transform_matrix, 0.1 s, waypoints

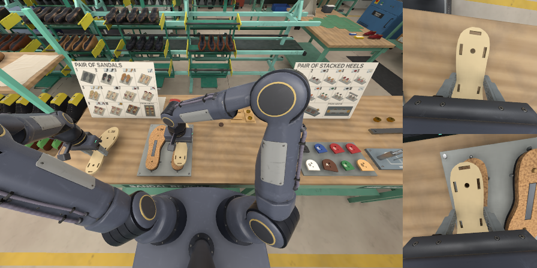R 353 96 63, 0 0 -100, 4 100 0, 55. L 319 484 54, 0 0 -100, -2 100 0, 56. Base. Head 0 56. Camera 43 2 627, 56 0 -83, 0 -100 0
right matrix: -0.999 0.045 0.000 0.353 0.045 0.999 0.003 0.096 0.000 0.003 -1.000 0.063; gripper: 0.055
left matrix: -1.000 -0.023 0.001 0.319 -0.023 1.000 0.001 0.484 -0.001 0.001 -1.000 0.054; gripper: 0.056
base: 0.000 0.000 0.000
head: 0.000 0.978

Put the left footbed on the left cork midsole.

right matrix: -0.999 0.045 0.001 0.347 0.045 0.999 0.003 0.106 -0.001 0.003 -1.000 0.059; gripper: 0.046
left matrix: -1.000 -0.022 0.006 0.318 -0.022 1.000 0.004 0.484 -0.006 0.004 -1.000 0.053; gripper: 0.046
head: -0.002 0.973
